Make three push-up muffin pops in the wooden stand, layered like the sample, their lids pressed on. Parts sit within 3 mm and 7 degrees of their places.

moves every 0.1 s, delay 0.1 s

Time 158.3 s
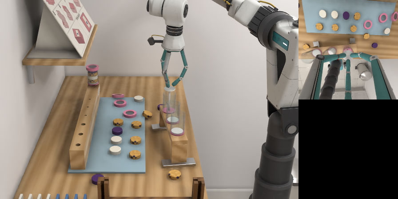C525 R520658620497600505546497589019t500484699i513508699m487508699e548575700

hold
hold
hold
R502503500
R502506500
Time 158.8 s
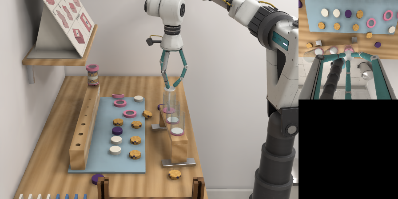C525 R520659620500600501546499589021t500483699i515509699m485508699e549577702

R502509501
R501510501
R501511500
R501513500
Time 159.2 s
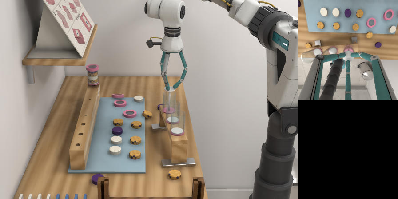C525 R521661621500600501546499589021t500483699i514509699m485509699e549578703

R501514499i501500501m500500501
R501513499t500499500
R501513499
R501511499
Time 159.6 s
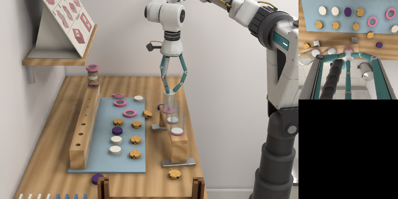C525 R521665621500600501546499589021t500483699i515509699m485508699e549580703

R501508499i501500501
hold
Rt500499501m499501501
hold
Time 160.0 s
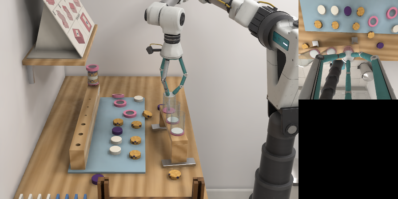C525 R521667621500600501546499589020t500484699i515509699m486508699e548581702

hold
Rt500498501m498501502
R501499499
R500492499500500501500t500497501m497501502
R490483499500500505500m497502501
R476473498499500513500
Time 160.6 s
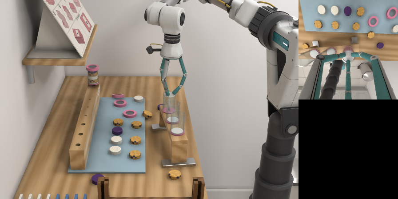C525 R521667621500600501546499589022t500483700i515509700m485508700e549580703

R462468497499500519500t500501499i500500499m500500499e510489505
R453471497499500523500m501499499e509489504
R455478497499500522500
R465489498499500516500
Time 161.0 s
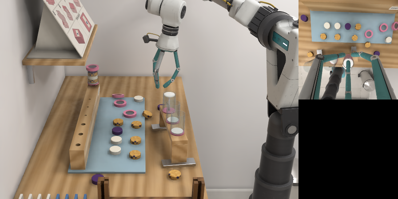C525 R509658620482598500546508589023t500483699i515509699m484509700e551577703

R478496498499500510500
hold
hold
hold
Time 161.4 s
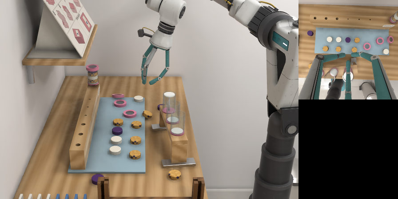C525 R498655620468595499544516588022t500483699i515509699m485509700e551576703

hold
Rt500497500i502501500m498501500
Rt500491500i507504500m493504500
Rt500487500i511507500m488507500
Rt500484500i514508500m486508500
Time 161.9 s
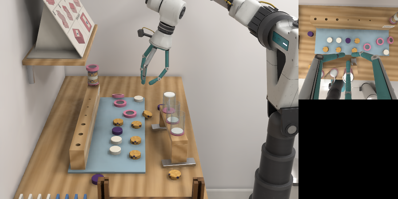C525 R498655620467595499544516588028t500479699i518510699m482510700e551576703

Rt500483500i515509500m485509500
Rt500483500i516509500m485509500
Rt500483500i516509500m484509500
Rt500483500i516509500m484509500
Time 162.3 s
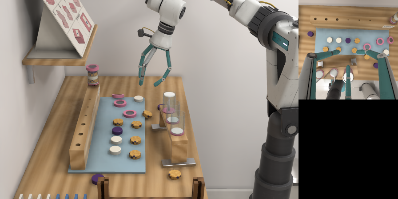C525 R498655620467595499544516588071t500457699i536521699m464521700e551576703

Rt500483500i515509500m485509500
Rt500483500i515509500m485509500
Rt500483500i515509500m485509500
Rt500483500i515509500m485509500
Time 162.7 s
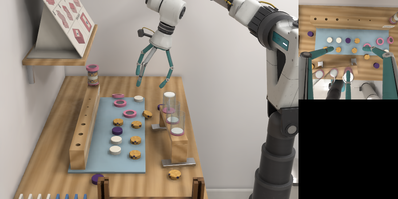C525 R498655620467595499544516588116t500435699i556532700m444532700e551576703

Rt500483500i515509500m485509499
Rt500483500i515508500m485508499
Rt500486500i513507500m487507500
hold
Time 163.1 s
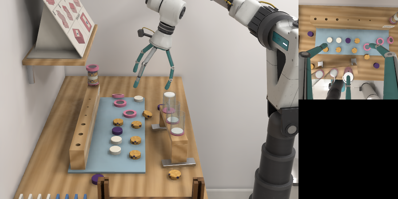C525 R498655620467595499544516588162t500412700i576544700m425544700e551576703

Ri503502500m497502500
R501501499
R501506499
R501513499
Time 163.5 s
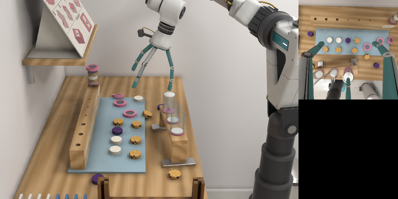C525 R498655620467595499544516588175t500404700i584548700m417548700e551576703

R501519499
R501523499
R501525499
R501528499e498509501
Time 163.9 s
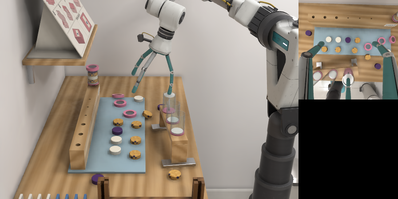C525 R497661620468595499544516588175t500404700i584548700m416548699e550578703

R501529500
R501530500
R501529500
R501529500m500499501
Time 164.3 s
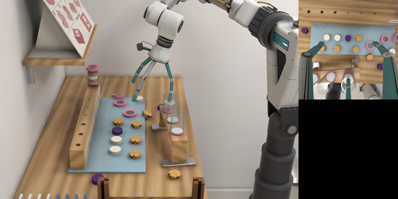C525 R498669620469595499544515588175t500404700i584548700m416549699e548581702

R501526500
R501521500
R501514499
hold
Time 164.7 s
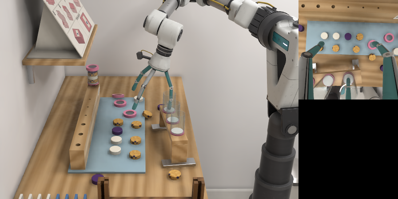C525 R498677620470595499544515588175t500404700i583548700m417548700e546583701

hold
R500509501m496499500
Rm496498500
hold
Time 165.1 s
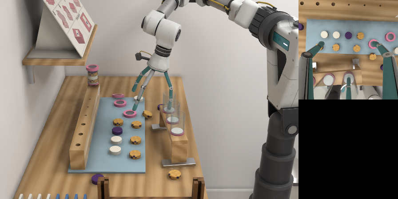C525 R498677619472596499544514589175t500404700i583548700m419549700e546584701

Rm495498500
Rm495498499
Rm494498499
hold
R501503501m494499499
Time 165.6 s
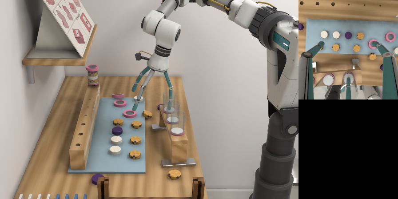C525 R498677620473596499544514589175t500404700i583548700m419548700e546584701

R501496501m493499499
R501479500e511492508
R502460499t500501500i499499500m496499499
R502446499t500507500i494497500m508497500
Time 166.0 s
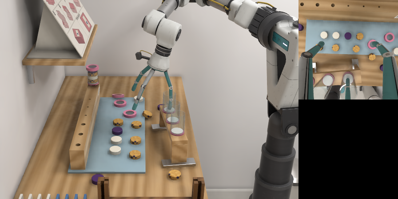C525 R498677620471596499544514589175t500404700i583548700m415547700e546583701

R502446499t500512500i490494500m514495501
R501454499t500511500i490495500m512496500
R500462499500500499500t500511500i491495500m511496500
R500469500500500498500t500511500i491495500m510495500
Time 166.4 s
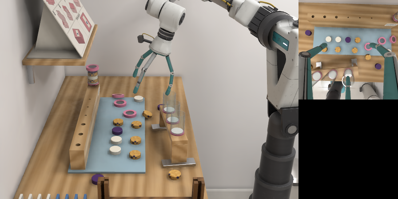C525 R497659620467595499544516588157t500415700i573543700m425542700e550578703

R499472501t500511500i491494500m510495500e507491502
R496476505500500497500t500511500i491494500m510494500e507494503
R493480508501500497500t500511500i491494500m510494500
R491491511501501497500t500511500i491495500m510494500
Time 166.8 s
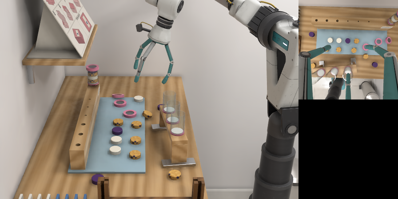C525 R497649621470595499544515588130t500429700i562536700m438536700e552574703

R490503512501500497500t500511500i490495500m510494500
R491513512500500497500t500511500i490495500m510494500
R492519510500500497500t500511500i490495500m510494500
R493522508500500496500t500511500i490494500m510494500
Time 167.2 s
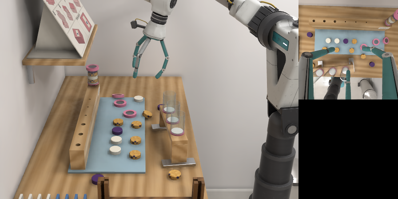C525 R494649625473596499545513588101t500444700i550529700m451528700e552576704

R494523506500500496500t500512500i490494500m510494500
R495523505500500496500t500512500i490494500m510494500
R496523505500500497500t500510500i490494500m510494500
R497523505500500497500i496497500m505498500
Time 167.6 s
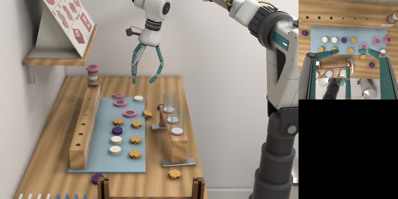C525 R491657628478598499545511588072t500459700i538522700m463521700e551579704

R497524504500500497500i495497500m504498500
R498524503501500496500t500506499i493496499m507496499e496506499
R498524502501500496500t500501500i499499500m501499500
R498524502501500496500i499500500
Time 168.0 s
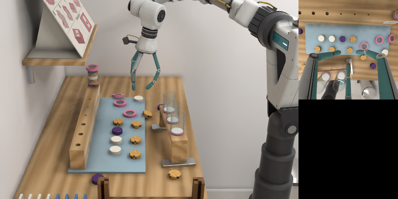C525 R490665629482598499546509588056t500466700i530517700m470517700e550582704

R498524501500500496500i502501500m498501500
R498524501500500496500t500499500
R499524501500500496500
R499524501500500497500
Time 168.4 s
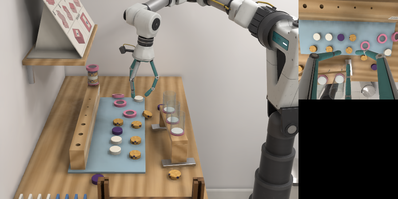C525 R489674630487599500546506588056t500466700i530517700m471517699e547584702

R499524501500500497500
R499525501500500497500
R499525501500500497500
R499525500500500497500e493509495
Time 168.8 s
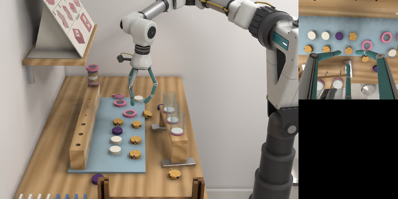C525 R489682631491600500546504588056t500466700i530517699m471517699e545587701

R499524500500500497500e494507496
R500524500500500497500
R500524500500500497500
R501525500
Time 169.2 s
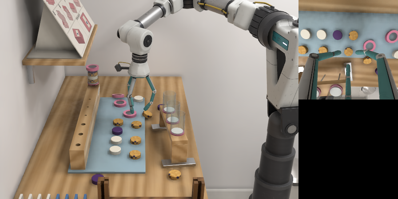C525 R488691631495600500547502588056t500466700i530517699m471517699e542590699

R500525500500500498500
R501523499500500498500
R501520499500500498500
R501513499
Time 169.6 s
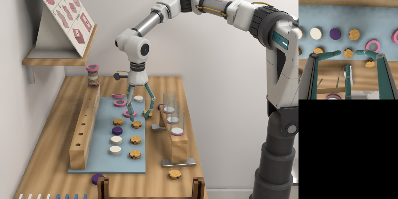C525 R488700632499600500547501588056t500466700i530517699m471517699e540593697

R501507499
hold
hold
hold
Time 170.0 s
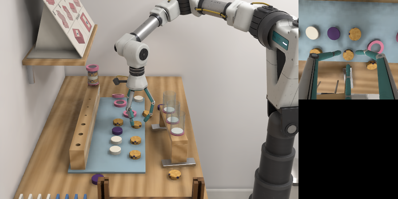C525 R488704632500600500547500588056t500466700i530517699m471517699e539595696

R501502499t500502500i499500500m501500500
R500506499t500503499i497498499m503498499
R500510499
R500511499i499499500m501499500
R501508499t500499501m499501501
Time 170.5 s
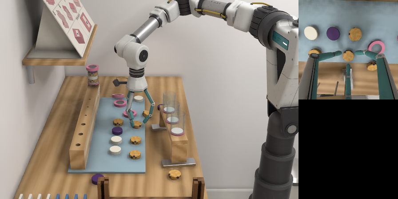C525 R488706632500600500547500588050t500469699i528516699m473515699e538596696

Rm499501501
hold
Rt500503500i498499500m502499500
Rt500506500i493496500m504497500
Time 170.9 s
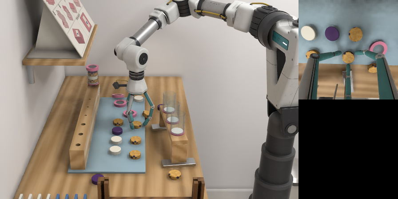C525 R488708632500600500547500588052t500468700i528516699m472516699e538597695

Ri496498500
Rt500506500i496498500m504498500
Rt500505500i496498500m504498500
Rt500502499i499499500m502499500
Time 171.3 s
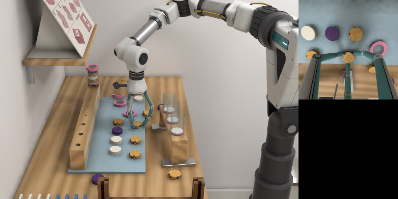C525 R488708632500600500547500588039t500475700i523513699m477513699e538597695

Rt500502499i497498499m503498499
hold
hold
R501492499i498499500
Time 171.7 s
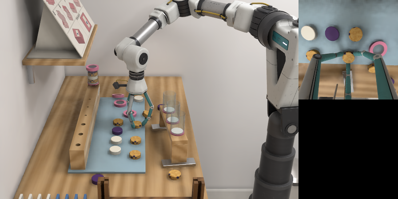C525 R488708632500600500547500588037t500476699i522513699m478513699e538597695

R502484499m502499500
R503469499
R505456498e509481507
R509445496
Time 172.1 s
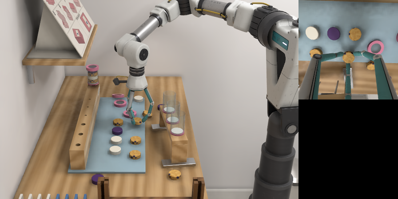C525 R489702632500600500547500588037t500476699i522513699m478513700e539596696

R514439494m502499499
R521437493
R527438491
R533442489
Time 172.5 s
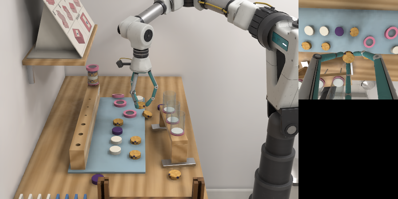C525 R493682630499600500547501588037t500476699i522513699m478513699e543588699

R539446487501500499500e515481509
R545452485
R550458483
R552471483
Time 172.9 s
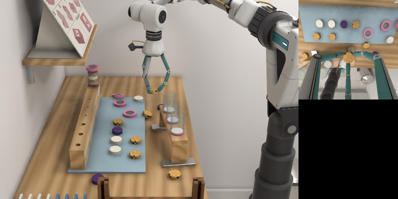C525 R506665626499600500547500588037t500476699i522513699m478513699e548581702

R550484484
R537498488
R523507492
R510508496
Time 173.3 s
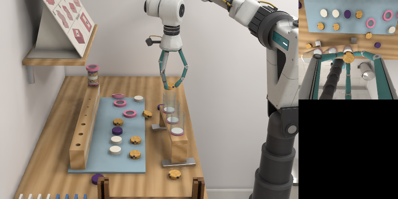C525 R521660621499600500547500588037t500476699i522513699m478513699e550579704

hold
hold
hold
hold
R498502499
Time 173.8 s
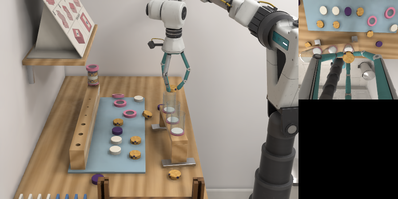C525 R522662621500600500547500588037t500476699i522513699m478513699e550580704

R496505499e501501501
R495509499e500501500
R497509499t500501500m501499500
R499507499i499500500
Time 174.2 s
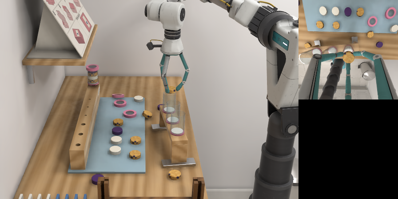C525 R521664621500600500547500588037t500476699i522513699m478513699e550579703

Rt500499500i501500500m499500500
Rt500498500i502501500m499501500
Rt500497500i502501500m498501500
Rt500496500i503502500m497502500
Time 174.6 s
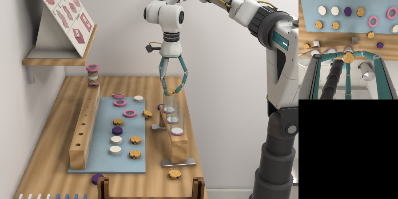C525 R520666621500600500547500588039t500475699i523513700m477513699e549580703

Rt500495500i504502500m497502500
Ri503502500
hold
hold
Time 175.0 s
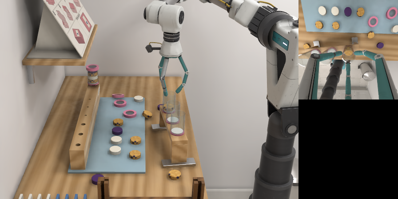C525 R520666621500600500547500588049t500469699i527516700m474515699e549580703

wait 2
R501493500t500497500i503502500m497502500
R499488503
R493488517t500497500
R487495533
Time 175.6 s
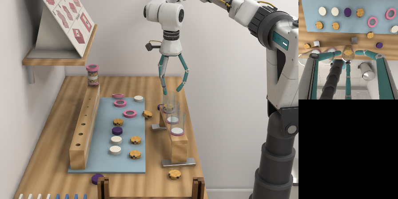C525 R520664621500600500547500588054t500467699i529517700m471516699e550579703

R481505548
R478514555
R477520557
R476524557
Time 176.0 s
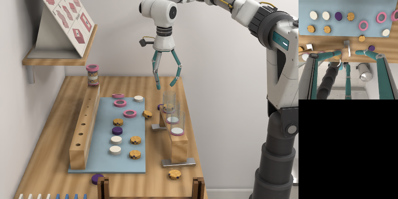C525 R513666637500600500547500588056t500466699i530517700m471517699e558585711

R477526556e528518517
R477528556
R477529554
R477530554
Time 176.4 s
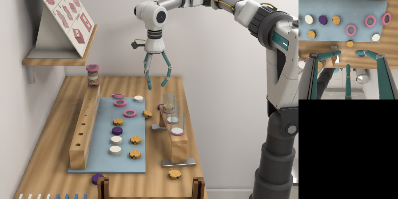C525 R505675656501600500547500588056t500466699i530517700m471517699e568592717

R478531554
R478532554
R479534552
R479536550
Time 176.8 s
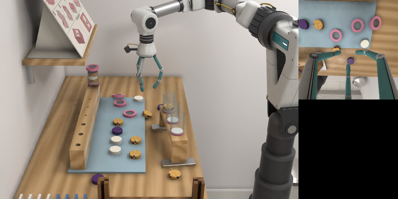C525 R497686675501600500547500588056t500466699i530517700m471517699e572596719

R481537546
R484536540
R489530528
R494523516
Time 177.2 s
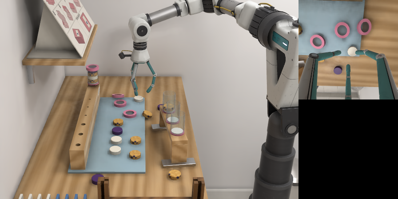C525 R491699690501600500547500588056t500466699i530517700m471517699e571599719

R498513506
hold
hold
hold
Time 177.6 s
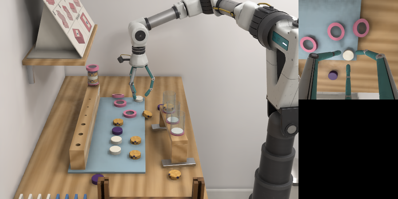C525 R489704693500600500547500588056t500466699i530517700m471517699e569600718

R501503499t500502500i498499500m501499500
R500507499i497498500m503498500
R501510499i498499500m501499500
R501510499t500502499i497498499m503498499
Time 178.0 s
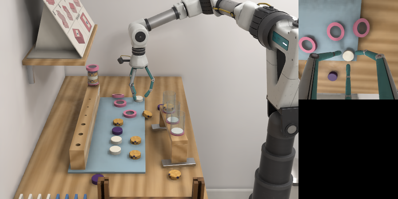C525 R489705693500600500547500588052t500467699i528516700m472516699e569600718

R501507499t500501500i501500500m499500500
Ri501500500m499501500
hold
Rt500502500i498499500m502499500
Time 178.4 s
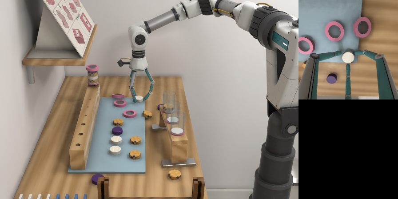C525 R489708693500600500547500588051t500468699i528516699m472516699e568601718

Rt500505500i496498500m505497500
Ri496498500m504498500
Rt500505500i496498500m504498500
Rt500505500i496498500m504498500
Ri496498500
